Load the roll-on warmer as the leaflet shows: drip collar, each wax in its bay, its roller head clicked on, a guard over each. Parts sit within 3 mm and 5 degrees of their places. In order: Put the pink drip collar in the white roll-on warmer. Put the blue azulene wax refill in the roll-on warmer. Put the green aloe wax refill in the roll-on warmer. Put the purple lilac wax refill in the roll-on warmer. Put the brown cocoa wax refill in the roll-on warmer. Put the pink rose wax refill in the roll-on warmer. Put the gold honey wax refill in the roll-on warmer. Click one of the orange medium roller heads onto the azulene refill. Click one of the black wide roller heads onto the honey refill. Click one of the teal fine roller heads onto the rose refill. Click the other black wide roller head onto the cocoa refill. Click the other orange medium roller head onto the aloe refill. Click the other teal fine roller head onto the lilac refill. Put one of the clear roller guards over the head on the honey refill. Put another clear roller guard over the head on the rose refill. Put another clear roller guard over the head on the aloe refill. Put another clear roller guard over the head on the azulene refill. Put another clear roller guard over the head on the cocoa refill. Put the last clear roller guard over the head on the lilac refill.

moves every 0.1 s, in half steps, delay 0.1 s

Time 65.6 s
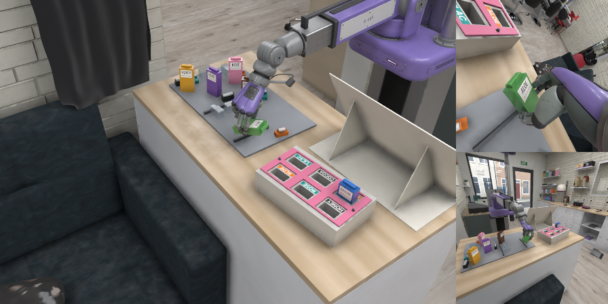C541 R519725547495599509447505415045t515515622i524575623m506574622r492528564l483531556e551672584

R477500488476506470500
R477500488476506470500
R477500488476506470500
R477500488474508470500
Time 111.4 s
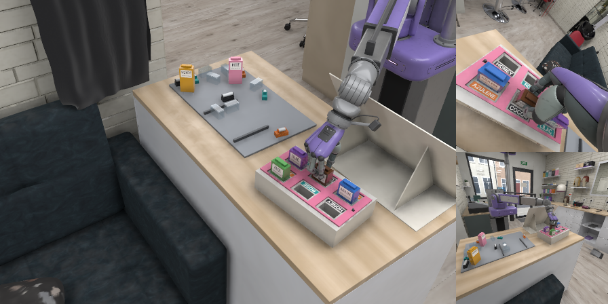C541 R569718490507600507424510436024t514527622i524566623m507566623r493529564l483531556e595665531

Rt500497500i500504500m499503500r499500500
Rt500494500i500508500m500507500r499500503l500499504
Rr499499505l499500505
Rt501497500m500504500r499501508l500500509
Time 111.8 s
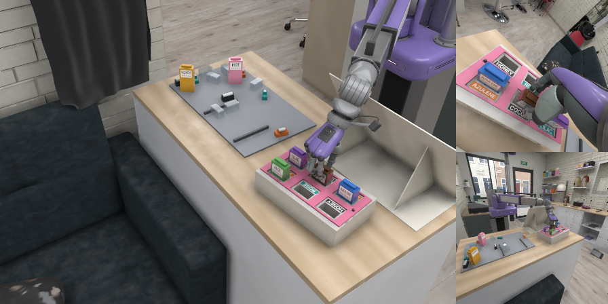C541 R569719490507600507424510436033t514523622i524572623m506572623r492529566l483531558e595665531

Rl500501505
Rl500500506
R500494502r500501503l500500505
R500478504r500501503
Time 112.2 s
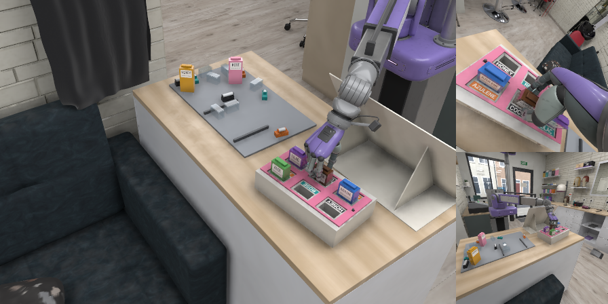C541 R569718490507600507424510436038t515521622i524574623m506574623r492530574l482531566e595665531

R499458508500502500500t500499500m500501500r500501503l500501502
R492434523500508500500t500498500i500502500m500502500l500501502
R485420539500516500500
R474430564500528500500l500501502
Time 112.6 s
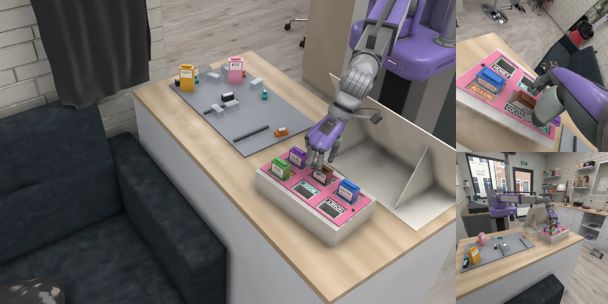C541 R568709493507600506421510439040t515520622i524575623m506575623r492531578l482531569e594655534

R468454584500536498500
R465478595502540498500
R465492595502540500500
R465502595502540500500
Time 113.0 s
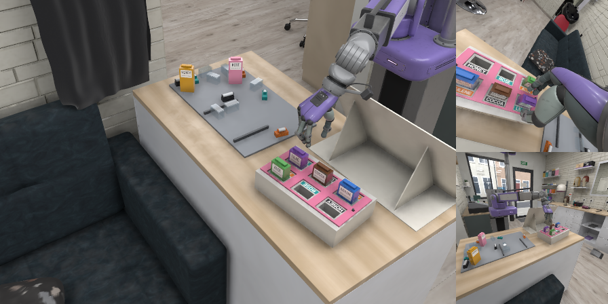C541 R562701507509599504410510457041t515519622i524576623m506576623r492531578l482532570e593650542

R465504595500540500500
R465504595500540500500
R463502597502542500500
R465502595502540498500
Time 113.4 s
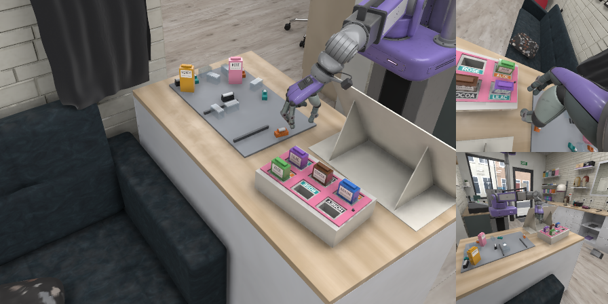C541 R555701526510599501402510484041t515519622i524576623m506576623r492531578l482532570e590651555

R463502595502540500500
R463504597502540500500
R465504595502540500500
R465502595500540500500
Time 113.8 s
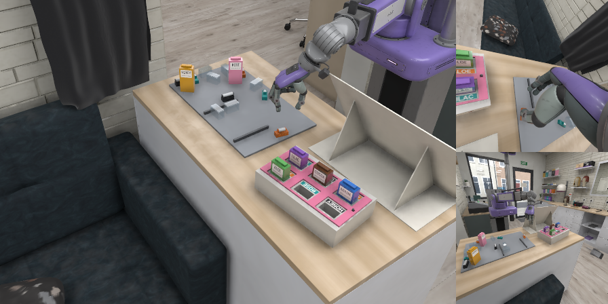C541 R548702545511599499401511512041t515519622i524576623m506576623r492531578l482532570e585651566

R465502595500542500500
R465502595500542500500
R465504595502540500500
R465504595502540500500
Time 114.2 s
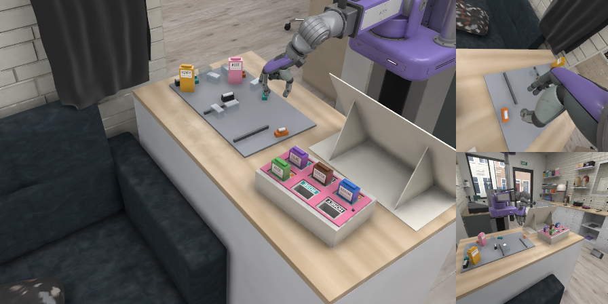C541 R540703566511599494411512543041t515519622i524576623m506576623r492531578l482532570e577652579

R465502595502540498500
R465502595500540498500
R463502595500540500500
R465504595500540500500
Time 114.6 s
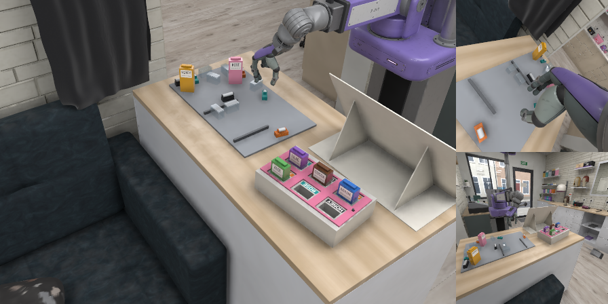C541 R533703582510599492424513564041t515519622i524576623m506576623r492531578l482532570e571652588

R465504595502540500500
R465504595502540500500
R464502593500540500500
R465502595500542500500
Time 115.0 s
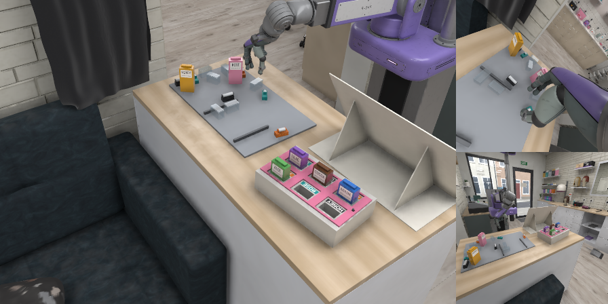C541 R526704601507599489445513582041t515519622i524576623m506576623r492531578l482532570e562653599

R464502593500540500500
R466504593502540500500
R466504593502540500500
R466504589500538500500
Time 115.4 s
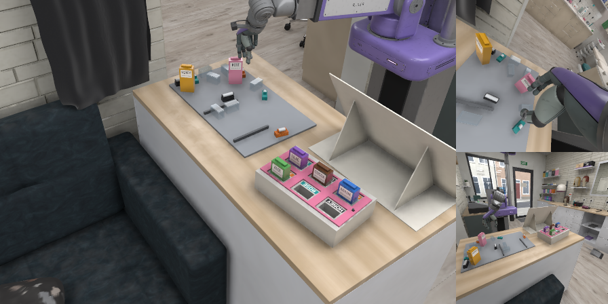C541 R518705623504599487474514596041t515519622i524576623m506576623r492531578l482532570e548653615

R470506580500534500500
R480516558502524500500
R488524533502514502500
R495520512
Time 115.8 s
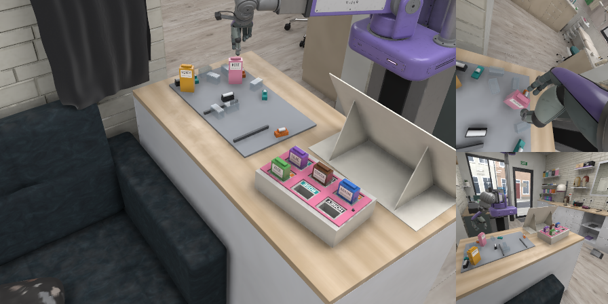C541 R512707637501599486495514599041t515519622i524576623m506576623r492531578l482532570e541656623

R500508504500502500500
hold
hold
hold
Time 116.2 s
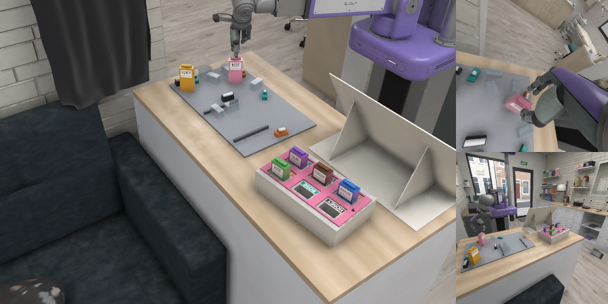C541 R512709638501599486497514599041t515519622i524576623m506576623r492531578l482532570e540657624

hold
hold
R500500500
hold
R502500500
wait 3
R500510500
R500520500500502502500
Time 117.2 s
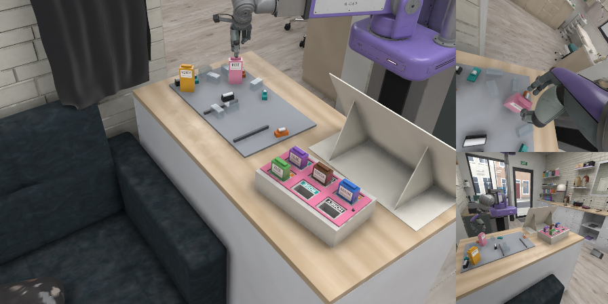C541 R512710637501599486497514599041t515519622i524576623m506576623r492531578l482532570e540658624

R500532500
R500538500
R500536500
R500526502
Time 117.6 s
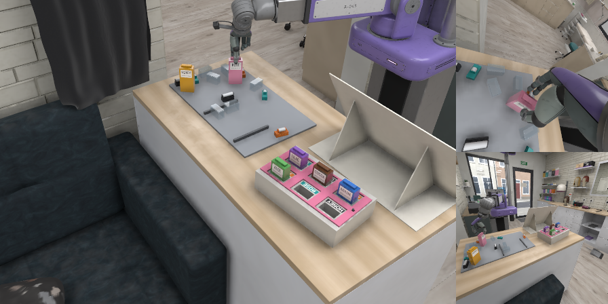C541 R512716637500599486497514599041t515519622i524576623m506576623r492531578l482532570e540662623

R500514502
hold
hold
Rt500502500i500494500m500498500
Rt500505500i500491500m500495500
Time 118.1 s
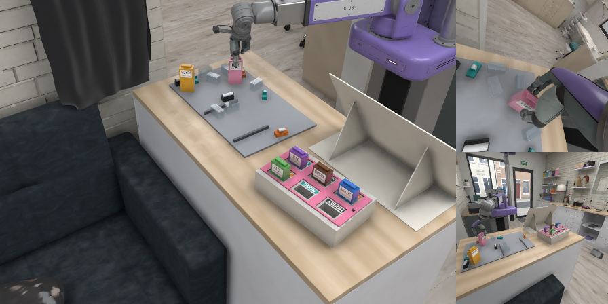C541 R511719637500599486497514599041t515519622i524576623m506576623r492531578l482532570e540665623

Rt500505500i500491500m500495500
Rt500504500i500491499m500495500
Rt500504500i500492499m500495500
Rt500504500i500493499m500495500
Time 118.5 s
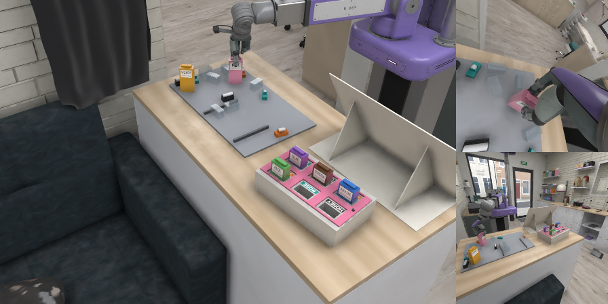C541 R511719637500599486497514599028t515524622i524565623m506570623r492531578l482532570e540665623

Rt500499500i500501500m500495500
Rm500495500
Rm500495500
Rm500497500
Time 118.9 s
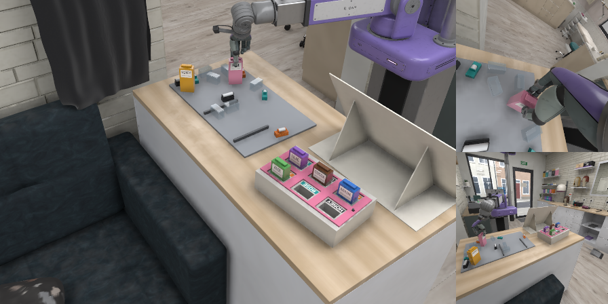C541 R511719637500599486497514599025t515524622i524564623m506564623r492531578l482532570e540665623

Rt501508498i499495499m500498499r500500499l501500500
Rt501514497i499492499m500496498r500499496l501500497
Rt501517495i499491498m500493496l502499496
Rr500499496l502499496
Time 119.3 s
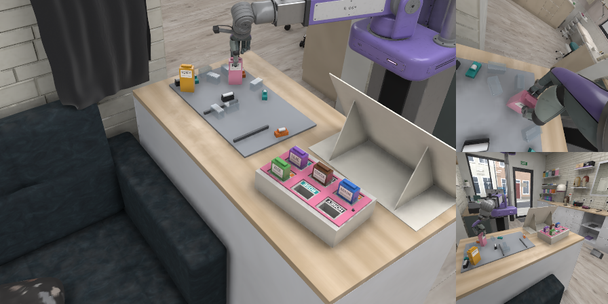C541 R511719637500599486497514599022t515526622i524562623m506563623r492531577l482532569e540665623

Rt501516496i499491498m499492497r500499496l502499496
Rr500499496l501499496
Rr500499496l501499496
Ri498493498r500499496l501500496
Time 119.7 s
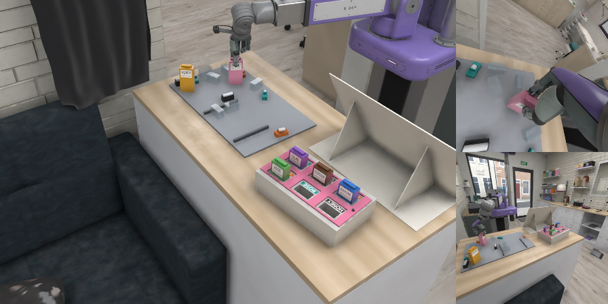C541 R511719637500599486497514599020t514526622i524561623m506562623r492529572l483530563e540665623

R502490500t503517495r500499496
R502472498r500499496l500500498
R507454481500492500500r500499496l500500498
R513442457500482498500
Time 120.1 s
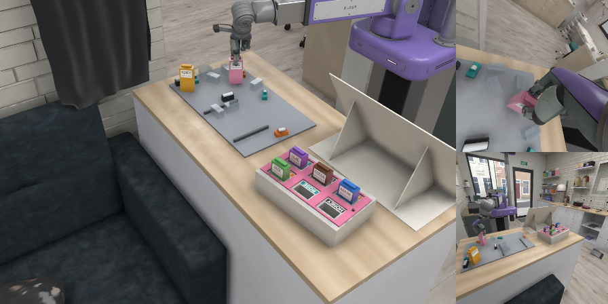C541 R512716637500599486497514599020t515526622i523561623m506562623r492528568l484530559e541661622

R519446430502472498500
R524462414502466498500
R526476406500462498500t502517495r500501498l500501500
R525482404498462498500
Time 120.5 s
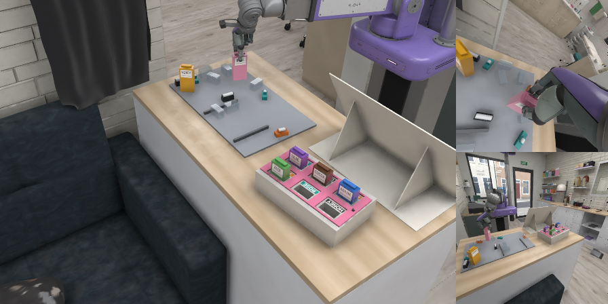C541 R515707624503599488480513597020t515526622i523561623m506562623r492528566l483530557e546655613

R525482404498462500500
R527480402500460500500r499501498
R527480402500460498500
R527480404500462498500
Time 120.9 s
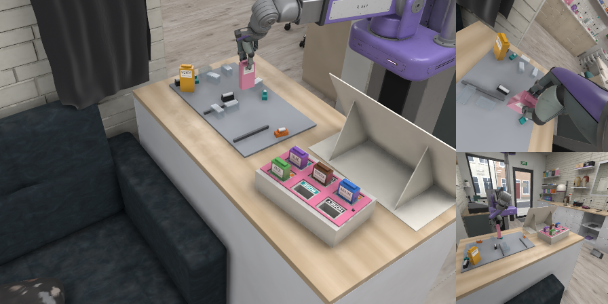C541 R521703602508599490451513587020t515526622i523561623m506562623r492529565l483531557e557652596

R525482404500462498500
R525482404500462498500
R525480404498462498500
R527480404498460498500
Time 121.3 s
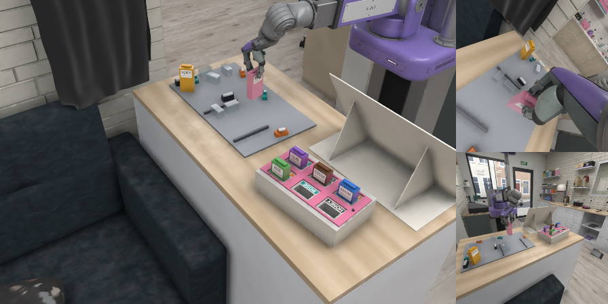C541 R527700582511599493430513571020t515526622i523561623m506562623r492529564l483531557e564649582

R527480404500460500500
R527482404500462500500
R525480404500462500500
R526480406500462498500
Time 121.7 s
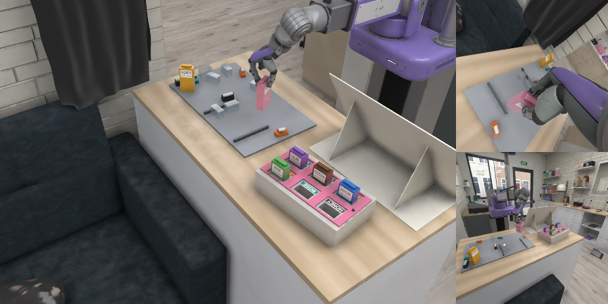C541 R532696564513599497415512552020t515526622i523561623m506562623r492529564l483531557e569647572

R527480404500460498500
R527482402498460498500
R525482404498462500500
R526480406500462500500
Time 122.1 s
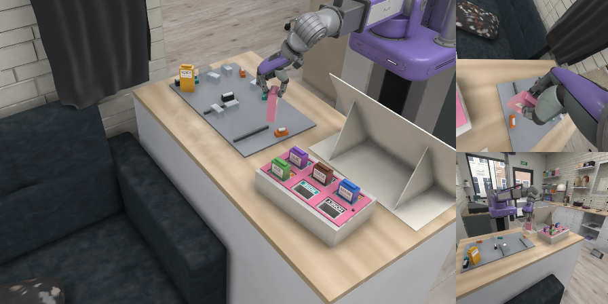C541 R537693544514599502404513526020t515526622i523561623m506562623r492529564l483531557e574643559

R526480406500462500500
R527480404500462500500
R527480404500462500500
R526480406500462500500
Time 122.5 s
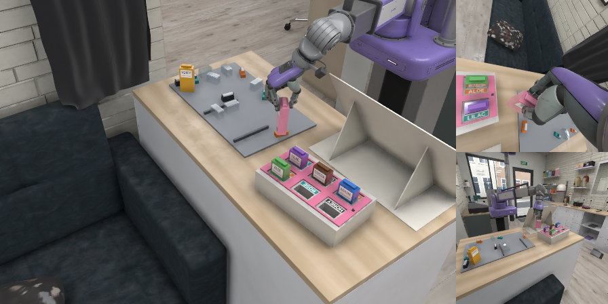C541 R544689521512599507401513496020t515526622i523561623m506562623r492529564l483531557e579639542

R526480406498462498500
R526480406498462498500
R528480406500460500500
R527482404500460500500
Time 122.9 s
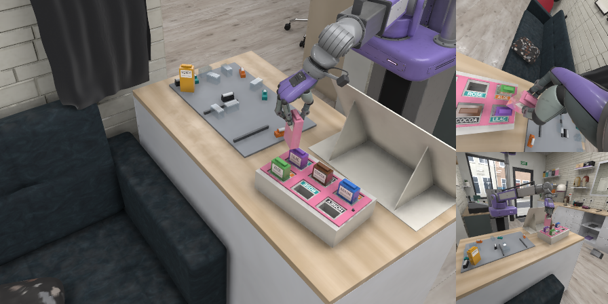C541 R548686504511599510405513473020t515526622i523561623m506562623r492529564l483531557e581637531

R528496406500462500500
R526516408498464500500
R521544426498470500500
R513570451498480500500
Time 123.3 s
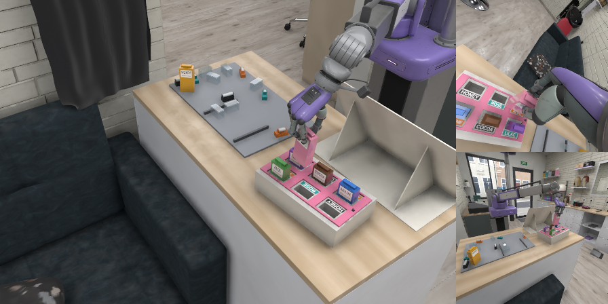C541 R554687482507599514417513446020t515526622i523561623m506562623r492529564l483531557e583638514

R506578477498490500500
R502562496498496500500
R500536504
R500514504500500500500
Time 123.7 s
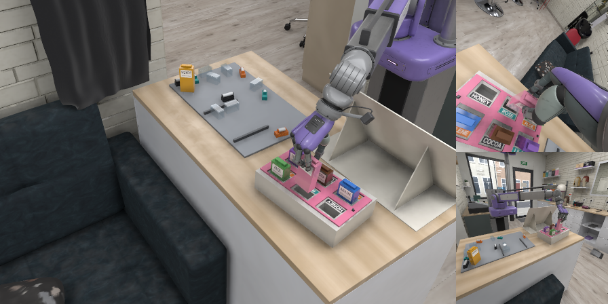C541 R556701477506599514421513440020t515526622i523561623m506562623r492529564l483531557e583650512

hold
hold
hold
hold
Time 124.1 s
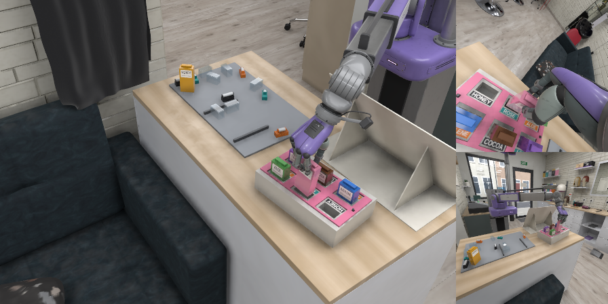C541 R556702477506599514421513440020t515526622i523561623m506562623r492529564l483531557e583650512

R500496504
R498494506
hold
Rt501517494r500500498
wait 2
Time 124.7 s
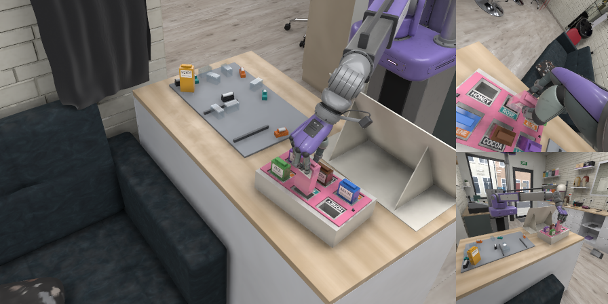C541 R555701477506599514421513440020t514526622i523561623m506562623r492529564l483531557e583650512

R502502502500498500500
R502508502500496500500
R502510502
R502510502
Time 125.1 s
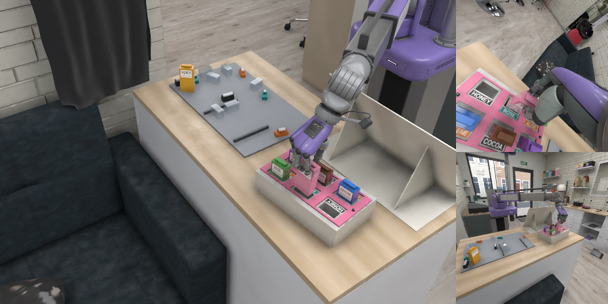C541 R556703477505599514422513439020t514526622i523561623m506562623r492529564l483531557e583651512

R504506500
R504502500
R502500502498500498500
R498504506496500498500
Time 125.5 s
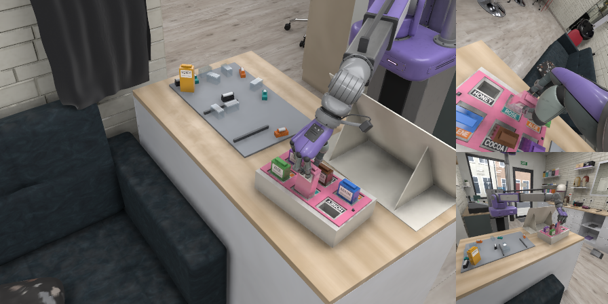C541 R556705476505599514422513439020t514526622i523561623m506562623r492529564l483531557e583653512

R495506510494500494500
R493508511491500493500
R495504508
hold
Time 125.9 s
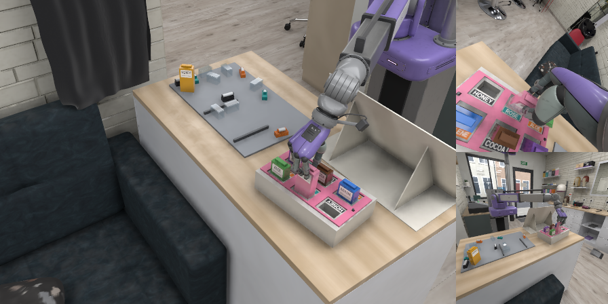C541 R555707477509599510423513438020t514526622i523561623m506562623r492529564l483531557e581654515

hold
R498510506496502500500
R497526508494504500500
R499538508
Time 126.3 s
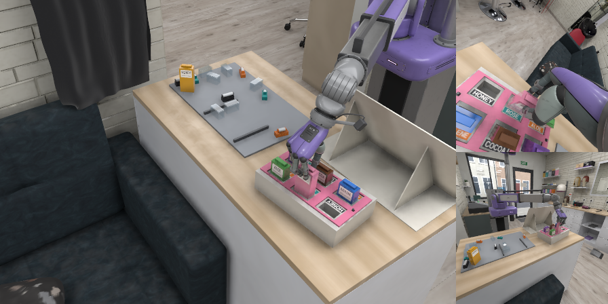C541 R555708477509599509422513438020t514526622i523561623m506562623r492529564l483531557e581655516

R500540504
R500534504
R500522504
R500512504
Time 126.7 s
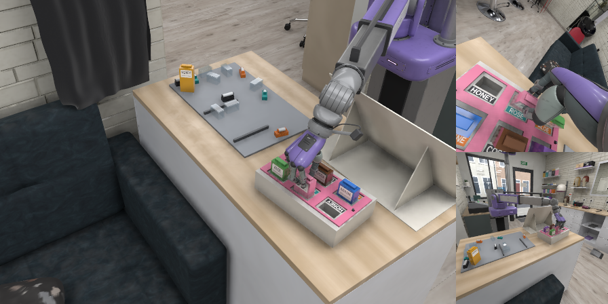C541 R555716478509599507422512439020t514526622i523561623m506562623r492529564l483531557e581663517

R500506502t502513497i500495499m500494498r500500499
R500500502t501504499i500498499m500498499
Rt500499500i500501500m500501500r499500500l500500499
Rr499500500l500500499
